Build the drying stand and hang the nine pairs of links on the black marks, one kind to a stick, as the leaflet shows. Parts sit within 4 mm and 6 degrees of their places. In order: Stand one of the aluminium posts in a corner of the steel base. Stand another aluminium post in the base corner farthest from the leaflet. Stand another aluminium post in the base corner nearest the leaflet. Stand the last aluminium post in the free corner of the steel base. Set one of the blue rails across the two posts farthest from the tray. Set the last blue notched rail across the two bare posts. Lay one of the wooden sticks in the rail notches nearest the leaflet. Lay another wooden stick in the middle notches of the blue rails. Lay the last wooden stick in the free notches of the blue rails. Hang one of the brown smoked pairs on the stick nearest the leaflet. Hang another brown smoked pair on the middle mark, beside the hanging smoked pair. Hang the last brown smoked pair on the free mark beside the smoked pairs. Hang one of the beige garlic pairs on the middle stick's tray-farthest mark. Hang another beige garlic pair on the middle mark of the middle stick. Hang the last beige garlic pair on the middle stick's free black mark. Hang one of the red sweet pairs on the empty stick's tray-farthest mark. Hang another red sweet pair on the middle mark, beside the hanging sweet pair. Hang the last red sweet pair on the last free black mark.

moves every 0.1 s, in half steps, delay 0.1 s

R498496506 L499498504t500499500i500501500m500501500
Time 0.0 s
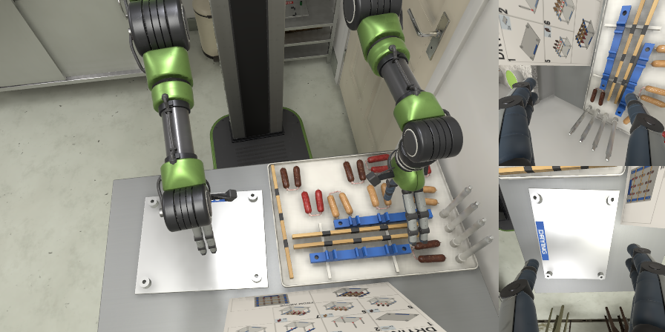C560 R460704335500600500515500401126t500425646i512574647m488574647e450618398 L570697331507588453487548587126t500575645i512426647m488426647e556635428

R484504504494502498500 L505492506499498502500t500491500i500509500m500509500
R465514500488506498500 L509482511499492504500t500488500i500512500m500512500
R435526501478512497500 L518474518500488508500t500489500i500511500m500511500
R409532504470518497500 L522474523499484510500t500489500i500511500m500511500
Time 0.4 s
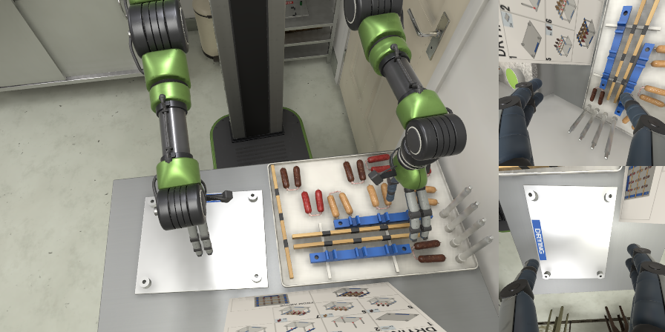C560 R457706334501600496512496401126t500425646i512574647m488574647e448622400 L571696331507588453484548586113t500565646i512436647m488436647e556635429

R385534520465522498500 L528478525499482510500t500489500i500511500m500511500
R372532536463526499500 L530482526499482510500t500489500i500511500m500511500
R367526558464528502500 L528486525498482512500t500489500i500511500m500511500
R372520578466528502500 L530488526498480512500t500489500i500511500m500511500
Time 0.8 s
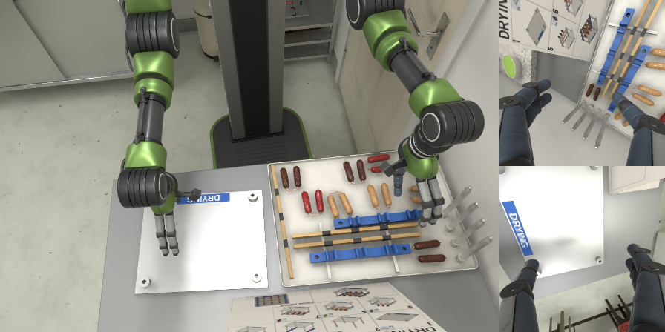C560 R437712336500597476499476403126t500425646i512574647m488574647e438639416 L576692335506588453473547584087t500553646i512449647m488449647e559638432

R379512595472528502500 L528488523497480511500t500489500i500511500m500511500
R390508609476528503500 L528490523497480511500t500489500i500511500m500511500
R399506618482528503500 L527492523497482511500t500489500i500512500m500512500
R410508625486528504500 L527492523497480511500t500488500i500512500m500512500
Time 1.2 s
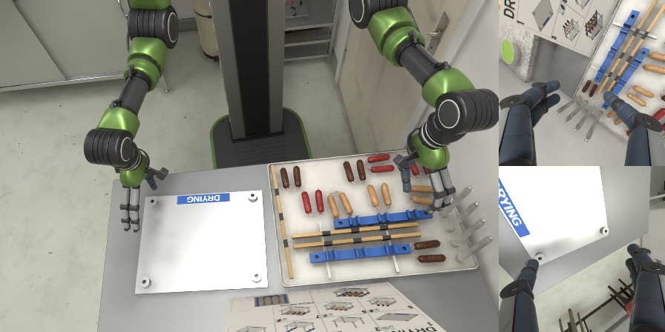C560 R416714352494592461484460410126t500425646i512574647m488574647e432653441 L580691339506588452460546579061t500539646i512462647m488462647e561640435

R419514630493528504500 L527492523495480511500t500488500i500512500m500512500
R428520633498528501500 L527492523495480511500t500495499i500504499m500504499
R440532635504526499500 L528494523495480511500t500483495i500513497m500513497
R451544635509526497500 L528492523495482511500t500496499i500503499m500503499
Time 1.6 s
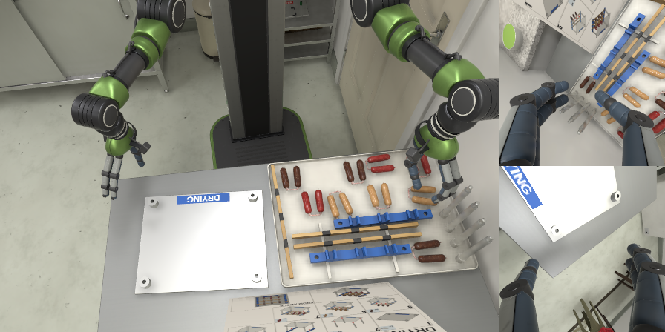C560 R402717374486590458469456415126t500425646i512574647m488574647e433659462 L585690343506587450448545572038t500528645i512473646m488473646e563642439

R464558633516526494500 L530494526495482511500t500486495i500511497m500511497
R475572630521524492500 L530492526495482511500t500504502i500498501m500498501
R490584624526522489500 L532492526495480511500t500493498i500506499m500506499
R501594620529518486500 L531494528495482511500t500507503i500496502m500496502
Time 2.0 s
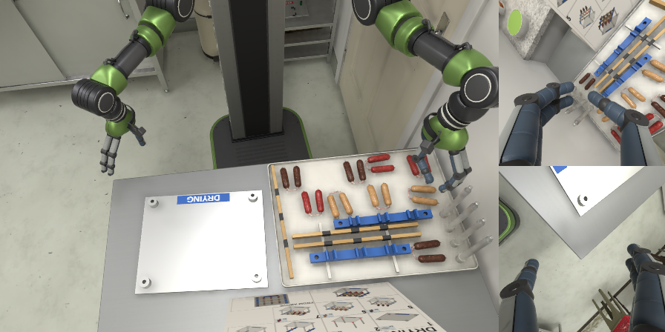C560 R395727397485594469456466417126t500425646i512574647m488574647e437659474 L590688347506585448437543564022t500519643i512480645m488480645e566644443

R514598613532516483500 L531494528495484509500
R523600609533514481500 L528494525496488507500
R535598607534512479500 L519496518496490505500
R543598605534510479500 L511498512
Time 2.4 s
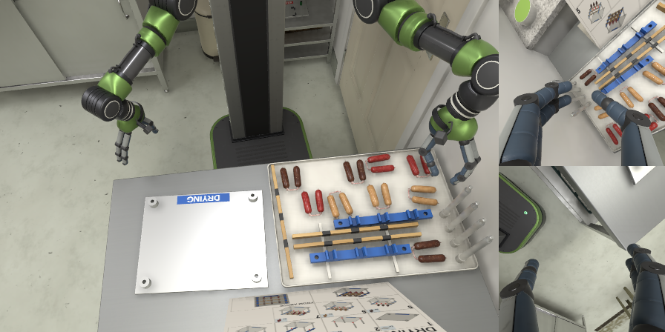C560 R398745417493599488445486417126t500425646i512574647m488574647e438659477 L595688351506584446429541557030t500524645i512477646m488477646e567646447

R542608590524508484500
R530624566511506493500
R525636547497502503500
R529640542489500509500
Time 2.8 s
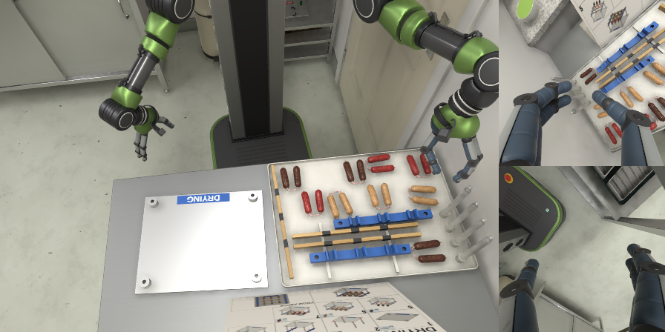C560 R405765431501600501441501419126t500425646i512574647m488574647e437659474 L596688352506584446428541556030t500524645i512477646m488477646e568647449

R543634551484494512500
R559624562484490512500
R568604571484486510500
R573580576487486509500
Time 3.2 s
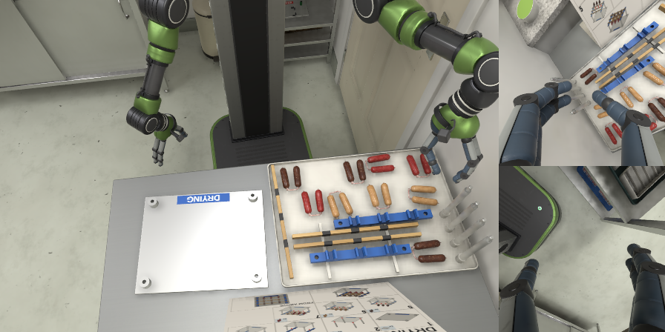C560 R412788440495600492444491418126t500425646i512574647m488574647e433659470 L596688352506584446428541556030t500524645i512477646m488477646e568647449

R567556575490484505500 L499498502
R558538570493484504500
R545526558495486503500
R535516544496490501500
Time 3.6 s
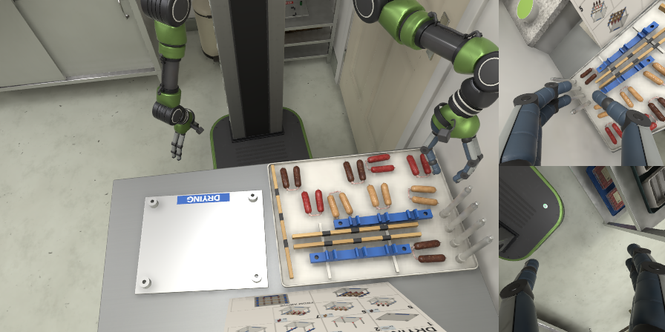C560 R422797451492599487451484414126t500425646i512574647m488574647e434659470 L596688352506584446428541556030t500524645i512477646m488477646e568647449

R520508529498494499500
hold
hold
hold
